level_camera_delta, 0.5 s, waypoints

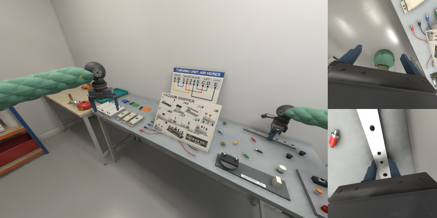R 745 556 567, 0 100 0, 68 0 73, 32. L -330 312 546, 0 100 0, 99 0 16, 110. Base. Camera 572, 0 50 87, 100 0 0

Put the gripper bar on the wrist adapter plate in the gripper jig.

R469455475500498500468 L500500500500500500500 B500500500
